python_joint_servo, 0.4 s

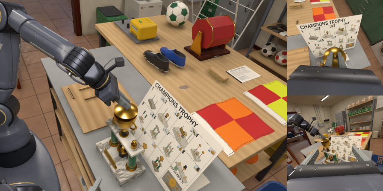R joints 19 -18 -45 120 58 92 64, 283 -344 358, 75 66 -7, 65 -75 -12, 110. L joints -17 20 39 99 124 -56 55, 447 -53 333, 61 -23 -76, -35 -94 1, 15. Torso joints 539. Base. Camera 155 -562 876, 44 62 -65, 86 -50 10
right.servo_j([0.324, -0.318, -0.791, 2.088, 1.016, 1.606, 1.116])
right.gripper.move(0.110)
left.servo_j([-0.305, 0.358, 0.684, 1.728, 2.167, -0.973, 0.965])
left.gripper.move(0.015)
torso.move(0.539)
base.move(0.000, 0.000, 0.000)

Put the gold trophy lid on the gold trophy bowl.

left.servo_j([-0.277, 0.371, 0.708, 1.767, 2.125, -0.949, 1.010])
left.gripper.move(0.000)
